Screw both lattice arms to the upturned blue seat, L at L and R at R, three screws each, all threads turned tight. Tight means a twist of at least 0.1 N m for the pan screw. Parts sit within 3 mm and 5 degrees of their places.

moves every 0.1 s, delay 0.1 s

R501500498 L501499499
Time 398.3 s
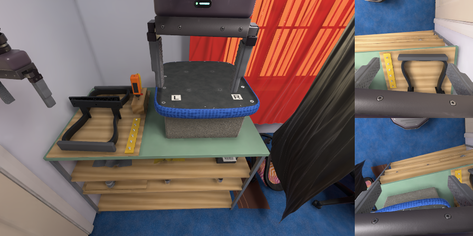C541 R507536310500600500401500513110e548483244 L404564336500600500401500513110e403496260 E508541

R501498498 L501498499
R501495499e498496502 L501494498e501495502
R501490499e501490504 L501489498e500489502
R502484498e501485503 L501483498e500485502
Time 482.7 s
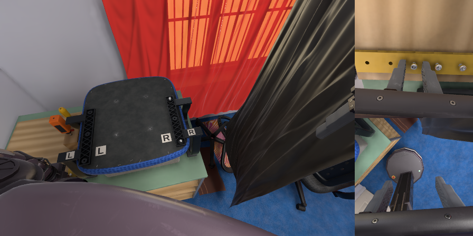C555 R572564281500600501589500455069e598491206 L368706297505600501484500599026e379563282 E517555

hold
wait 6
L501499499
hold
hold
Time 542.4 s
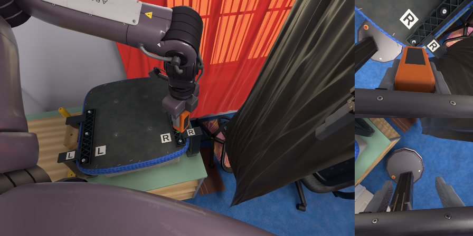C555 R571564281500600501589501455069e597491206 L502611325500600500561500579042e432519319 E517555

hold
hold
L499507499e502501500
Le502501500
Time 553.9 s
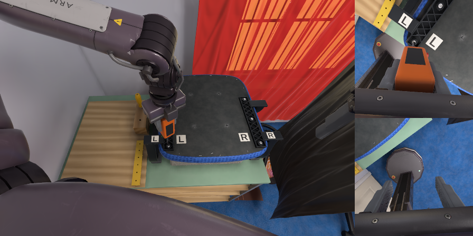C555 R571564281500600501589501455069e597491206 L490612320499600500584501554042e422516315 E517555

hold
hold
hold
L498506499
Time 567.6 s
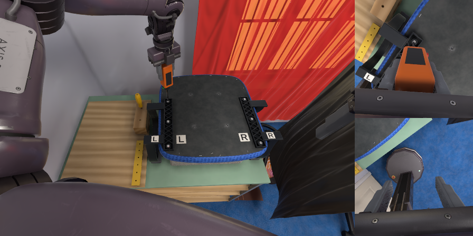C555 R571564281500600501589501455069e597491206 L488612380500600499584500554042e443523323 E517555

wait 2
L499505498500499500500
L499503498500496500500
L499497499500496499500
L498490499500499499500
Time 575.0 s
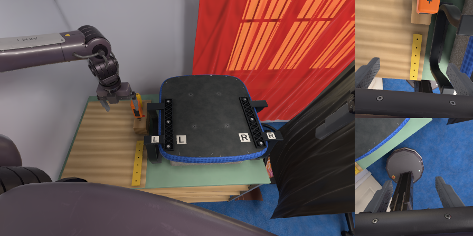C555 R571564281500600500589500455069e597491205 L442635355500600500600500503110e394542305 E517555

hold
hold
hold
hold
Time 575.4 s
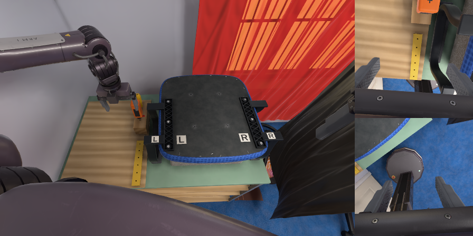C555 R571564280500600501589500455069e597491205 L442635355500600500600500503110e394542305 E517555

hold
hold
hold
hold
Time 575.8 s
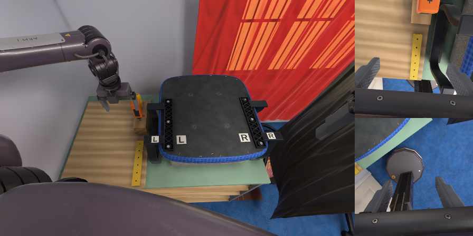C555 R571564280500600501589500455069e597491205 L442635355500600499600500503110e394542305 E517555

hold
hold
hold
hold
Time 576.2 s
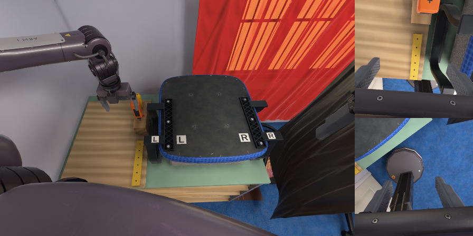C555 R571564280500600501589500455069e597491205 L442635355500600499600500503110e394542305 E517555

done
